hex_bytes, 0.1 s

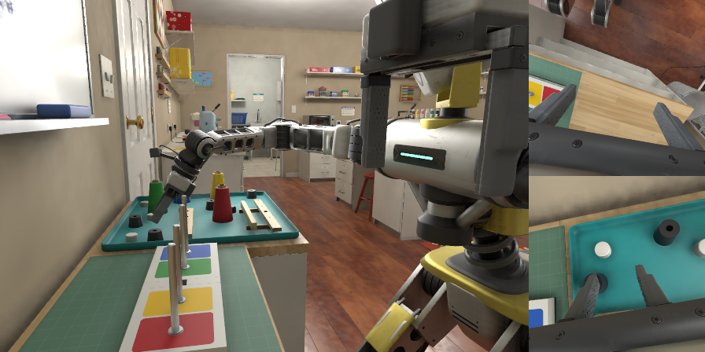R -271 246 812, -53 84 -14, -25 0 97, 52. L 122 36 257, 0 100 0, 31 0 -95, 110. Base. Camera 304, 0 18 98, 100 0 0

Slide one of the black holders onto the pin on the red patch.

7F275E8077AF7E086886A800800800800800800000800800800
